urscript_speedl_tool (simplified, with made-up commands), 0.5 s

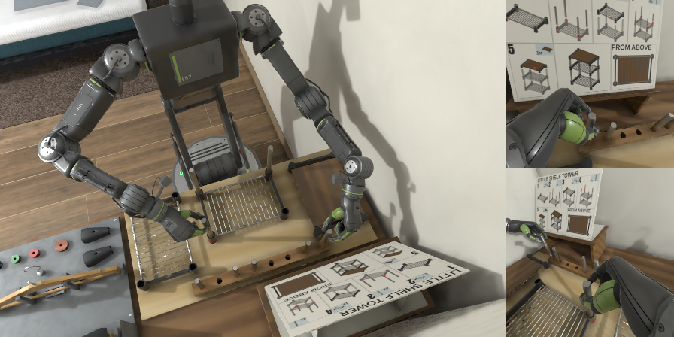R -156 1000 351, 57 75 32, 49 0 -87, 8, tips 17 31 124, 16 63 125, 7 45 63, -10 43 56, -22 40 53. L 223 1029 327, -57 78 -27, -43 0 90, 7, tips 15 -32 125, 15 -64 126, 6 -43 74, -10 -40 66, -21 -39 59. Base. Camera 1208, -1 88 47, 100 1 0

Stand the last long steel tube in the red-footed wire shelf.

right: speedl(in_tool([0.020, -0.025, -0.081, -0.01, 0.00, 0.01]), a=5)
right: rq_move(196)
right: set_thumb([-0.003, -0.009, 0.000])
right: set_index([-0.001, 0.009, 0.000])
right: set_middle([0.000, -0.001, 0.019])
right: set_ring([0.000, -0.007, 0.015])
right: set_little([-0.001, 0.000, 0.004])
left: speedl(in_tool([0.002, 0.001, -0.001, 0.00, 0.00, 0.00]), a=5)
left: rq_move(255)
left: set_thumb([0.002, -0.021, -0.007])
left: set_index([0.004, 0.021, -0.007])
left: set_middle([0.001, 0.000, -0.005])
left: set_ring([0.000, 0.000, -0.006])
left: set_little([0.001, 0.000, -0.004])
set_base([0.000, 0.000, 0.000])
